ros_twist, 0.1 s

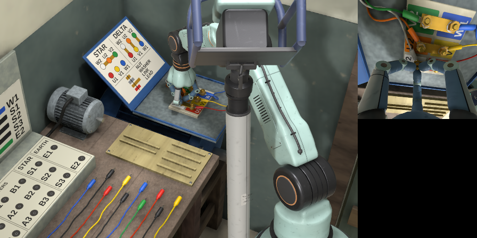R 561 91 28, 1 0 -100, -93 -36 -1, 7, tips 0 -12 133, 10 6 133, -10 6 133. Base. Camera -847 685 1344, 68 -28 -67, -37 -93 2

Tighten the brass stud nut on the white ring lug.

twist: {linear: {x: 0.000, y: 0.000, z: 0.000}, angular: {x: 0.00, y: 0.00, z: 0.23}}
gripper: {position: 0.000}
thumb: {thumb_x: 0.000, thumb_y: -0.020, thumb_z: 0.010}
index: {index_x: 0.021, index_y: 0.014, index_z: 0.017}
middle: {middle_x: -0.024, middle_y: 0.014, middle_z: 0.018}
cmd_vel: {linear: {x: 0.000, y: 0.000}, angular: {z: 0.00}}
